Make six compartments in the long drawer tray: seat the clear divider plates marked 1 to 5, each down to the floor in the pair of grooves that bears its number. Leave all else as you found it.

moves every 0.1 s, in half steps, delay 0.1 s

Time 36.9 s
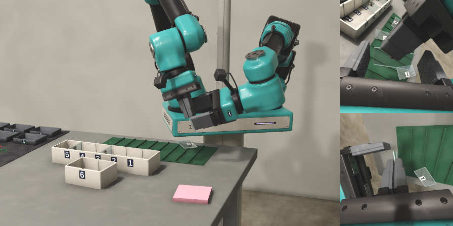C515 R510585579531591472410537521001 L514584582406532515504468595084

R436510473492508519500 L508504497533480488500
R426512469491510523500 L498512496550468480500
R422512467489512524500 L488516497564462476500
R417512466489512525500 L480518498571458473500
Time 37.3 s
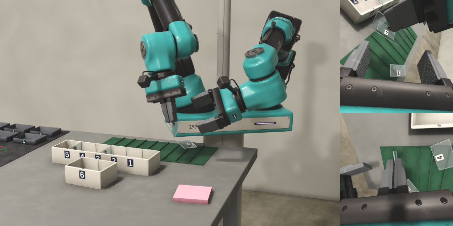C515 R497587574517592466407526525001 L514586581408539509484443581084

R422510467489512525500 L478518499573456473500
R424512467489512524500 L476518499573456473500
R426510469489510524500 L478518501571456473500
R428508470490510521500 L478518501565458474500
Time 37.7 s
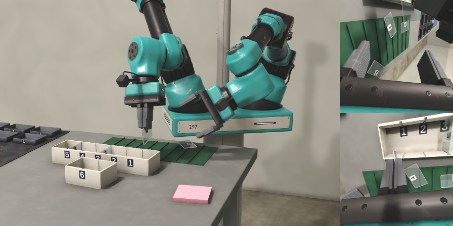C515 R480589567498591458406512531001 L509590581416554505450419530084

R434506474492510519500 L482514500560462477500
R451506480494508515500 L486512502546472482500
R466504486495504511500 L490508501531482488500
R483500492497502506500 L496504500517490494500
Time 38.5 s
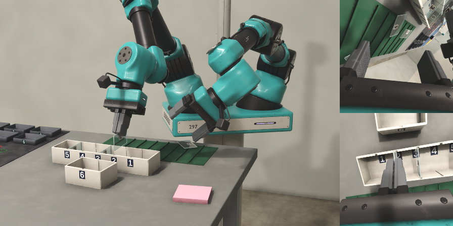C515 R466591561482587454407500537001 L505593582425565510434428478084

hold
hold
R500504500498500500500
R500508500
R500510502498500500500
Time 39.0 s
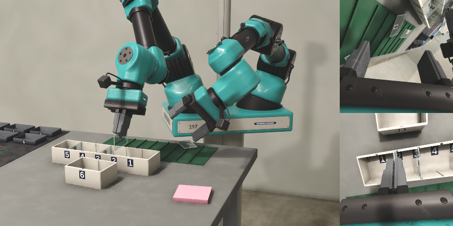C515 R466591561482586453407500537001 L505593582425565510434428479084

R500508502
R500508500498500500500
R500510500
R500512500
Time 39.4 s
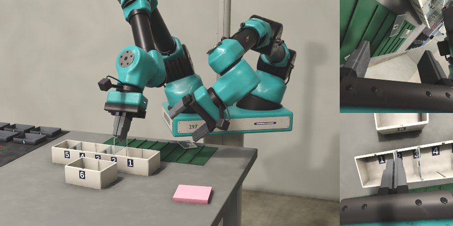C515 R466593561481586452407501537001 L505593582425565510434428479084

R500512500
R500512500
R500512500
R500512500
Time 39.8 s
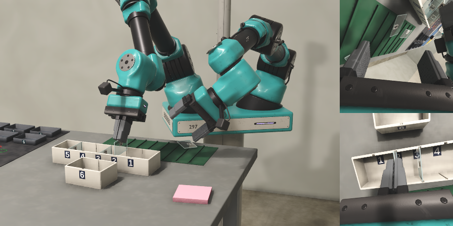C515 R466596561481586452407501537001 L505593582425565510434428479084

R498512500
R498512500
R500512500
R500510500
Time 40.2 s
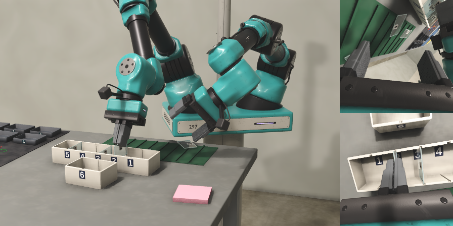C515 R466598562481586452407501537001 L505593582425565510434428479084

R500510500
R500510500
R500512498
R500512498
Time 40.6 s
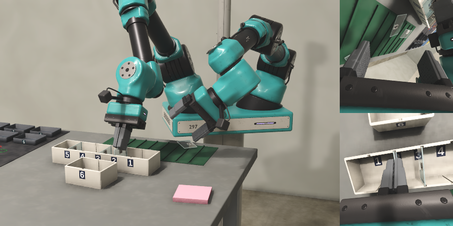C515 R466600561481586452407501537001 L505593582425565510434428479084

R500512500
R500512500
R500512500
hold
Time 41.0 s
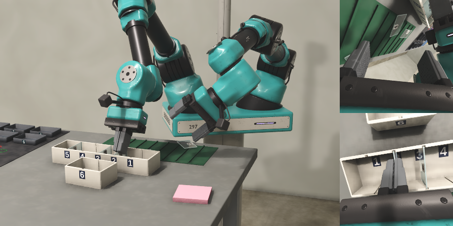C515 R466603561481586452407501537001 L505593582425565510434428479084

hold
R500502500
hold
R500502500500500500512
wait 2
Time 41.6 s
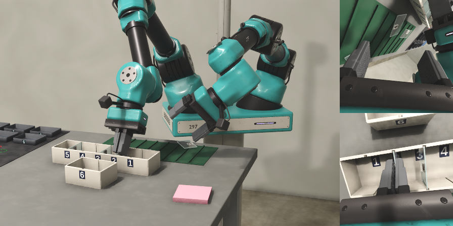C515 R466604561481586452407501537008 L505593582425565510434428479084

hold
R500498500500500500509
R500490500
R500480500
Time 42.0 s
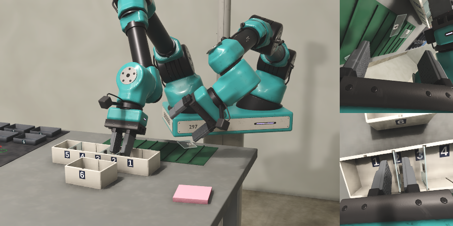C515 R466603561482586452407501537022 L505593582425565510434428479084

R499468510 L496500500502494500500
R497460525502498498500 L492502501508488497500
R494458547503498494500 L480506502517476494500
R490462568507498491500 L470512506527462491500
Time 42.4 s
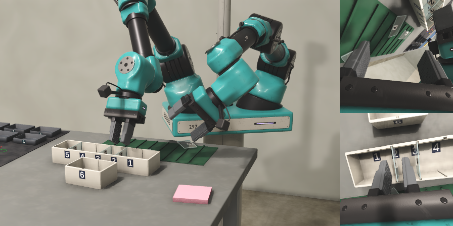C515 R465596565483586453407502536022 L504593582425566508435430471084

R488466584507496491500 L461516509537448488500
R487470596509494489500 L455520507545438487500
R485476596509496489500 L451520508547436486500
R485476596509496489500 L453520510546434484500
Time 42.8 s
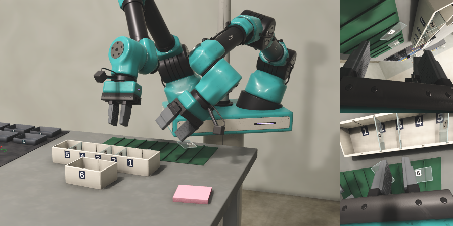C515 R463589584491590457406507534022 L495597583431572499450450429084

R485478594509496489500 L455520509546436484500
R485476596509496489500 L453520510546434484500
R488478588509496489500 L457518509543440487500
R492482569507496491500 L465514508533452490500
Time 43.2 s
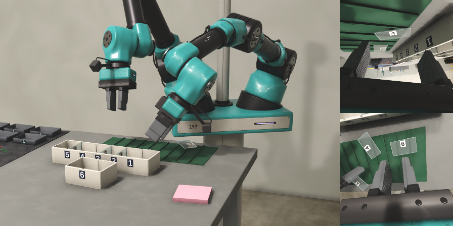C515 R460584604499592461406513531022 L485601586442581495487485402084

R494490547505498493500 L478510505523466491500
R497496525 L486506504514482496500
R499498508
R500500502
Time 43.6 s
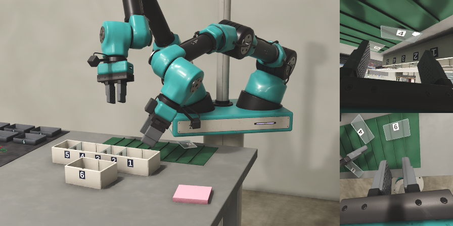C515 R459582613503593464406515531022 L481603587447585496508500400084

hold
hold
L494508499498500498495
L488516497
L481524496498500498500
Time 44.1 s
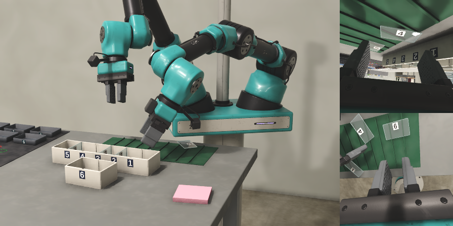C515 R459582613503593464406515531022 L480604587447585495508499400082

L479528494496500498500
L479528496
L485522496498500500500
L490514497
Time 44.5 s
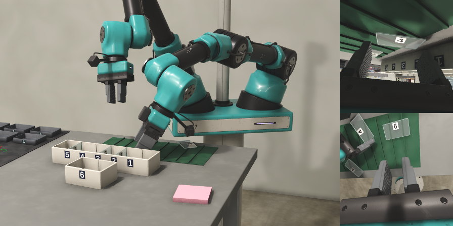C515 R459582613503593464406515531022 L476609586448585494508497400079

L494508499
hold
L500502500
L500500500500500500485
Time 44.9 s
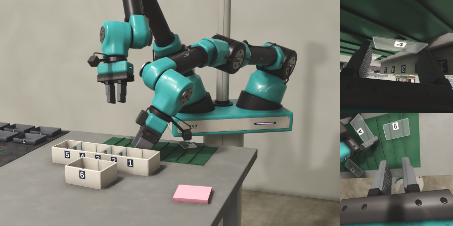C515 R459582613503593464406515531022 L475611585448585493508497400079

hold
hold
hold
hold
hold
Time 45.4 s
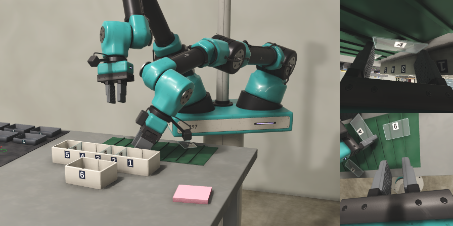C515 R459582613503593464406515531022 L475611585448585493508497400069

hold
L500500500500500500494
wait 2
L500492500
L500482500498504500500
L502472502494512501500
L506470501488524499500
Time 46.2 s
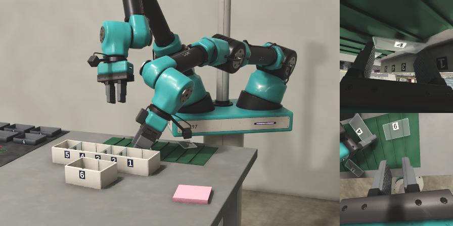C515 R459582613503593464406515531022 L475610585448585493507496400069

L512468503476542501500
L517472504466558502500
L521476504458568503500
L523482505454576503500
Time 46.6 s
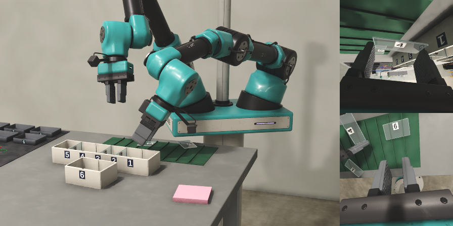C515 R459582613503593464406515531022 L477603586445583495478479405069

L525484505452578504500
L525484505448578506500
L523486505446578506500
R502500498 L523486505446576506500
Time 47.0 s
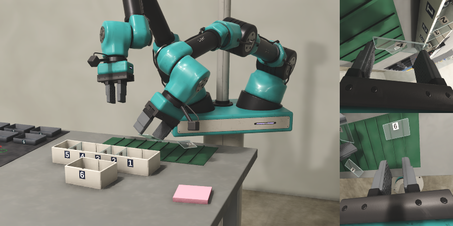C515 R459582613503593464406515531022 L482600587440580498434449444069

R507500495498500500500 L523490505444574507500
R517498492494498503500 L525488505443574509500
R527498489492498503500 L523490505441574509500
R536500484488498503500 L523492505439570509500
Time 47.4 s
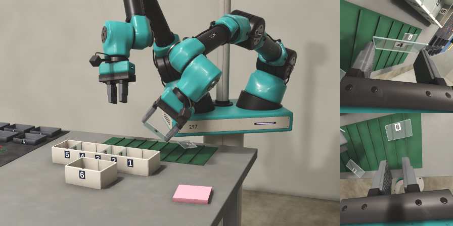C515 R461582612503592462406515530022 L487597588434575501425435512069

R540498481486498504500 L525494505437570510500
R540498481486498504500 L523496503439566509500
R542498481486498504500 L521498504437564510500
R542500483486498504500 L523500503437562510500
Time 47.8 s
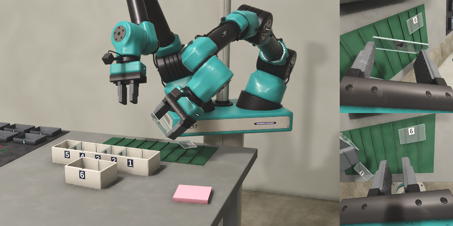C515 R469581608501589454405515527022 L492595589429571503453450573069

R542498483486498504500 L525498505437560510500
R544498479486498504500 L521500506441556509500
R550498478484498504500 L519500504443552509500
R561498473480496504500 L516500502449544508500
